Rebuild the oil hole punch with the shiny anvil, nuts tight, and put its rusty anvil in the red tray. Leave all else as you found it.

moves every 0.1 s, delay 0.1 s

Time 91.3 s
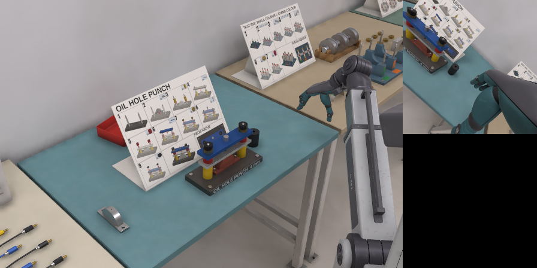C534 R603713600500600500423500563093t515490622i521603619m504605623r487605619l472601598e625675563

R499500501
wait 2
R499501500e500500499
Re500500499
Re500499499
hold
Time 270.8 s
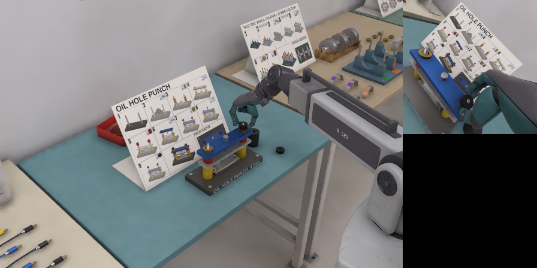C534 R541718589500600500412500548032t515524622i524571623m506570623r491532579l482532570e577666556

Rt500504500i500497500m500495500
R500500501500501500500t500499500i500497500m500495500
R500501501500501500500i500497500m500500499
R500501500500502500500i500496500m500500499
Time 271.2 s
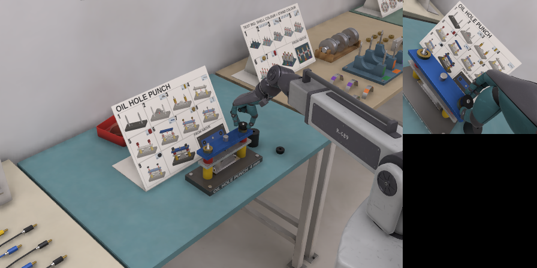C534 R541718589500600500413499550028t515524622i524568623m506567624r492532579l482532570e577666556

hold
R499500500500502500500t500502500i500501500m500499500
Rt502523493i499490498m499488496r500499497l500500498
R500500501500501499500t505542479i497479493m499477490r500499496l501499496
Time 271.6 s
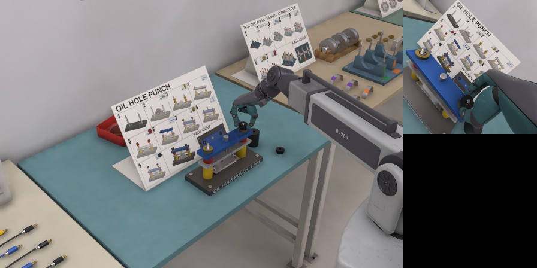C534 R541718589499600500415499552027t515525622i524566623m506568623r492532579l482532570e577666555

R500500501500501499500t507546473i497475491m499474487r500499496
R499500501500502500500t507546472i496474490m498473486r500499496l502499496
R499500501500505500500i494477491r500499496l502500496
R499500501499523500500t509549467i492477490m500471484r500499496l501500496
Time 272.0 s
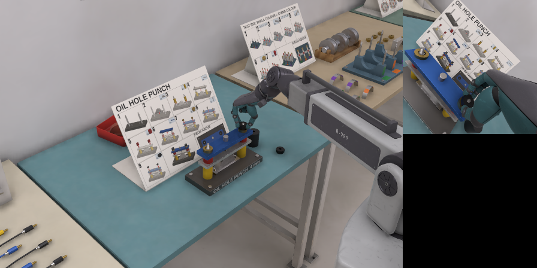C534 R541718589500600500416500554020t514528621i526561622m506565623r492530574l483531565e577666554

R500500502499539500500t510550465i495474489m499470483r500499496l501499496
R500500502501531500500t512550465r500499496l500499496
R499499502501514500500t515549465m499469482r500499496
Rr500499496l500500498
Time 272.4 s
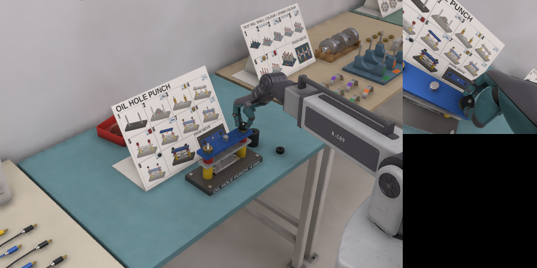C534 R541718588499600500443500582018t507530621i526559622m505566623r492529569l483530559e572666546

Rt519549465r500500496l500501498
Rt516542476i494482492m499475487r500500497
Rt505516495i497494498m499491497r500500501l500500501
R501500502500499499500t499500500i501500500m501500500
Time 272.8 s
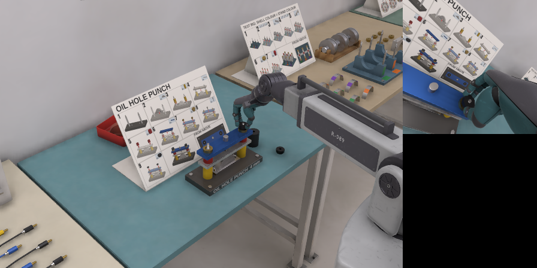C534 R541718588499600500443500582019t508529621i526560622m505566623r492529566l483531557e572666546

R501500503t499500500i501500500m501501500r500500502
Rt499500500m501501500
Rt500500499i499500500
R500498501t500498499i499502500m500503500
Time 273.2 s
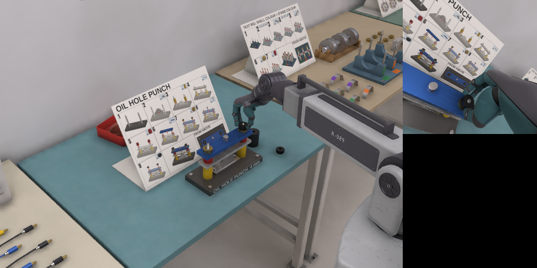C534 R541718589500600500443500582024t507526621i528563622m506569623r492528568l483530559e572666546

R500491501500501500500t503494499i499508500m500506499r500501503l500500504
R502483501t506491500i497514500m500509499r499502505l500499505
R511482504500501500500t506492501i497515500m500508500r499502506l500501508
R522485508500501500500t504496501i498508500r500501506l500501505
